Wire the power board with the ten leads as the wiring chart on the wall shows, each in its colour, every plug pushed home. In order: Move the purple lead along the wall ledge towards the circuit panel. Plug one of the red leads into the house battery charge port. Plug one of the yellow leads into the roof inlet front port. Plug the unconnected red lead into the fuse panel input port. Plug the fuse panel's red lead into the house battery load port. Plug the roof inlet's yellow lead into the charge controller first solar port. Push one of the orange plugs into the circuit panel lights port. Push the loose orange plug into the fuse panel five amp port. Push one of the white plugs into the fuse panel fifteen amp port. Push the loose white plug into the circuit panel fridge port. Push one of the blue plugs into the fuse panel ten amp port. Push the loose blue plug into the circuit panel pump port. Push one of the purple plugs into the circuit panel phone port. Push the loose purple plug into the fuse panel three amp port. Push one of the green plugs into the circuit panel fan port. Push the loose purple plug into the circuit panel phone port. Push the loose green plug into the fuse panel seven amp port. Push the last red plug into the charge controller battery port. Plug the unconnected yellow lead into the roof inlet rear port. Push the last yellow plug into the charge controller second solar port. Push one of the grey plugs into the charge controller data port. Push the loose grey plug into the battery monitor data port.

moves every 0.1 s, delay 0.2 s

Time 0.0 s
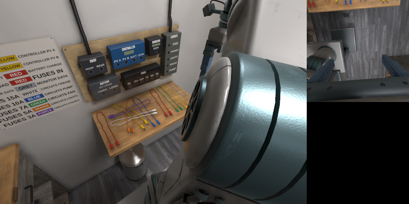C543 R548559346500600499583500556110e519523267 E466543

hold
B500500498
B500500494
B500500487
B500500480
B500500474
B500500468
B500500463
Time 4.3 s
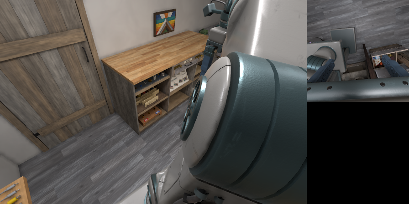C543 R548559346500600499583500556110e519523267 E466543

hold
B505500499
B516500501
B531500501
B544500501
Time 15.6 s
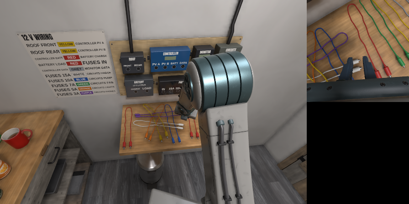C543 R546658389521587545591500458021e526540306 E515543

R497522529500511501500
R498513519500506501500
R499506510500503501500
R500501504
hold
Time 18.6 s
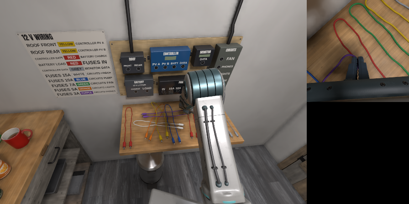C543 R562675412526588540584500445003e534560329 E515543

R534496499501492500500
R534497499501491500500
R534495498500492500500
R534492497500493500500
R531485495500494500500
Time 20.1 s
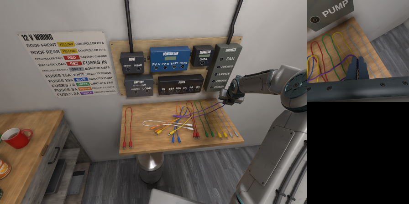C543 R607642401516588545594500467002e581545303 E515543

R503495499
hold
hold
hold
hold
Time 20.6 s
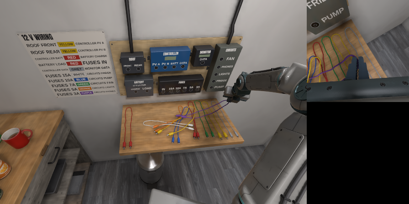C543 R609638400516588545594500467002e583543299 E515543

hold
hold
hold
hold
hold
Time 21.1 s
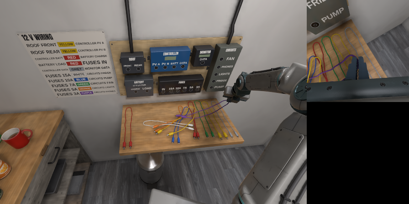C543 R609638400516588545594500467002e583543299 E515543

R497495499
R494489499
R489481498
R486474497
R484470497
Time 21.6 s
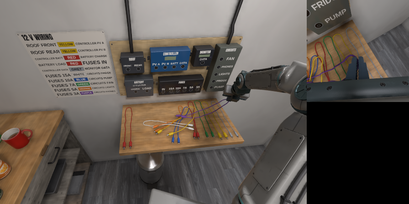C543 R607635400516588545594500467002e582542298 E515543

R482468496
R481467496
R480465496
R479466496500499500500
R478468496500497501500
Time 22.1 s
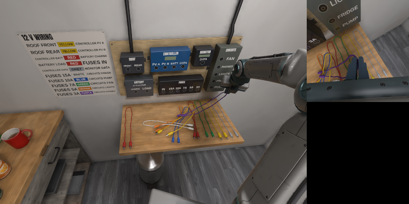C543 R598618398516588545594500467002e574535292 E515543

R478472495500496501500
R479474495500495500500
R479475495500495500500
R478475495500495500500
R478474494500495500500
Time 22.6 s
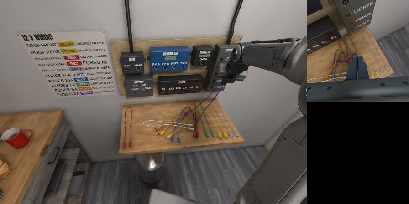C543 R586602395513588546596500473002e567530284 E515543

R477473494500495500500
R478473492500496500500
R480473491
R482474489
R484475489
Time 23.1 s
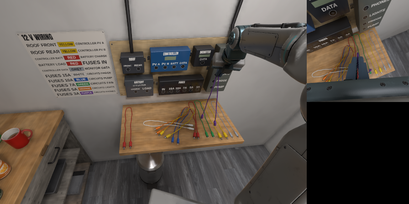C543 R574588392510588547598500480002e560526278 E515543

R485477490
R487480491
R490485493
R493490495
R497494498
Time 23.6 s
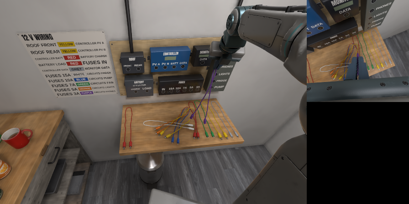C543 R567576386510588547598500480002e554524271 E515543

hold
R500500500
hold
hold
hold
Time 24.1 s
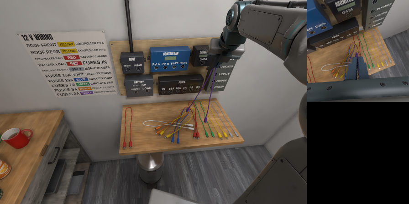C543 R565574385509588547598500480002e552524270 E515543

hold
hold
hold
hold
hold
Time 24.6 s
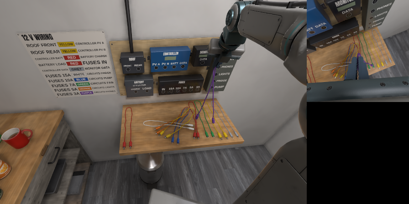C543 R565574385510588547598500480002e552524270 E515543

hold
hold
hold
hold
hold
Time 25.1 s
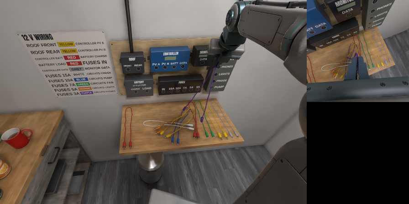C543 R565574385509588547598500480002e552524270 E515543

hold
hold
hold
hold
hold
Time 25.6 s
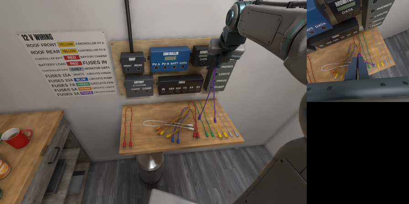C543 R565574385510588547598500480002e552524270 E515543

hold
hold
hold
hold
hold
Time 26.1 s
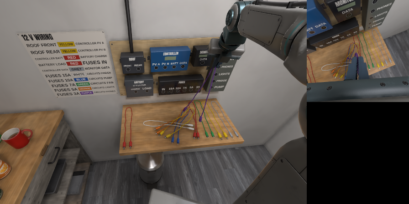C543 R565574385509588547598500480002e552524270 E515543

hold
hold
hold
hold
hold
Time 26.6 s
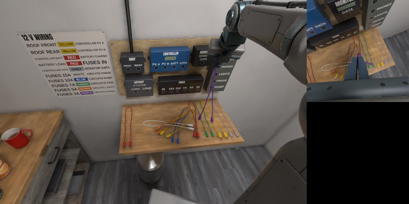C543 R565574385510588547598500480002e552524270 E515543

hold
hold
hold
hold
hold
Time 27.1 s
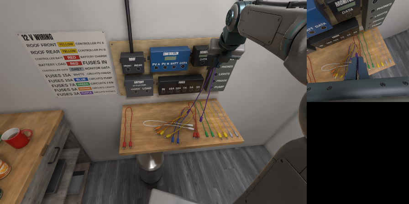C543 R565574385509588547598500480002e552524270 E515543

hold
hold
hold
hold
hold
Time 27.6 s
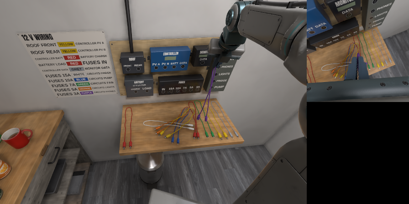C543 R565574385509588547598500480002e552524270 E515543

hold
hold
hold
hold
R501501498500499500500
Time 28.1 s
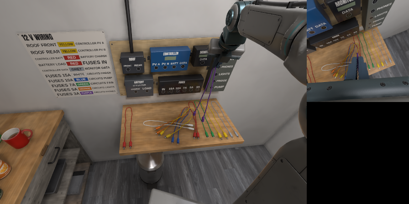C543 R565574385509588547598500480002e552524270 E515543

R502503497
R505505494500499500500
R506506491500498500500
R507507489500498500500
R506507489500498500500
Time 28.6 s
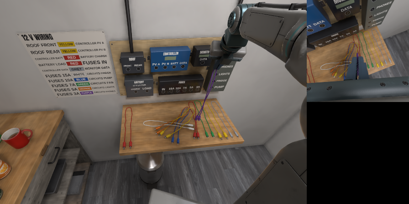C543 R567576383509588547598500482002e551523269 E515543

R507508490500498500500
R507509489500497500500
R508509488499497500500
R508508489500498500500
R507509490500498500500
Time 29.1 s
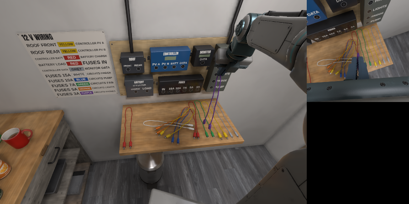C543 R570580378506588548599500487002e548523264 E515543

R507510490500498500500
R507514492500498500500
R507519496
R507523501
R508526505
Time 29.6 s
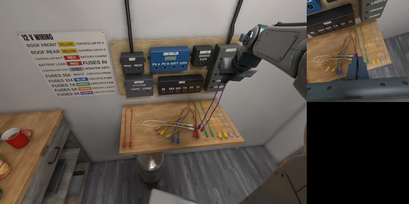C543 R574587373504588548600500490002e546522262 E515543

R510524511
R514521516
R519519522
R522518527500500500500e535510526
R524518530
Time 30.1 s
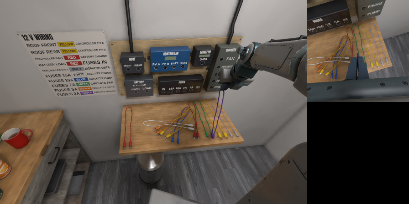C543 R580599378504588548600500491002e553523268 E515543

R525520530
R523523530
R522525530
R523527530
R521526528
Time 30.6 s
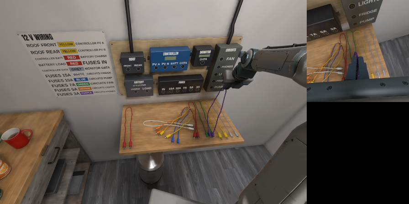C543 R592610394504588547600500491002e571530283 E515543

R513516517
R504505505
hold
R500499499
hold
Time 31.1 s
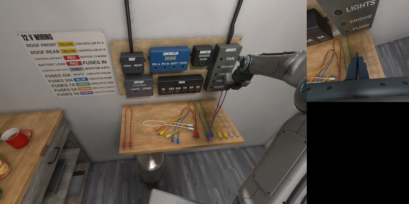C543 R599619404504588548600500491002e579538295 E515543

R504507505
R511518514
R517529521
R519535522
R519537519
